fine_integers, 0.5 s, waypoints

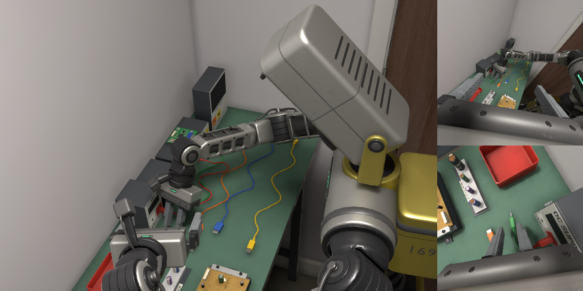R 492 -76 56, 14 40 -91, 93 -36 -2, 26. L 378 186 400, 15 -89 -43, -98 -20 8, 110. Base. Camera 102 704 1071, 23 -72 -66, -97 -26 -6
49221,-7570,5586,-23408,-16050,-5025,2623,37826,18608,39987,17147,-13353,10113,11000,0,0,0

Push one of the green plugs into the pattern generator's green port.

49967,-6653,1523,-23485,-16018,-5308,2081,37833,18617,39967,17147,-13351,10110,11000,19,-5,3
